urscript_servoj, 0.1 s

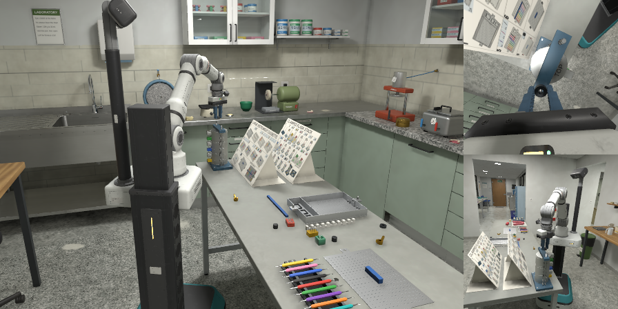R joints 10 39 72 0 69 120, 690 -117 297, 0 0 -100, -77 64 0, 25. Torso joints 558. Base. Camera -1371 -449 713, 95 11 -30, 12 -99 0
servoj([0.1828, 0.6764, 1.2565, -0.0027, 1.2051, 2.0861])
rq_move(197)
set_torso([0.558])
set_base([0.000, 0.000, 0.0000])

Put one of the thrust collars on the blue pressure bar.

servoj([0.1802, 0.6849, 1.2450, -0.0115, 1.2071, 2.0868])
rq_move(255)
set_base([0.000, 0.000, -0.0001])
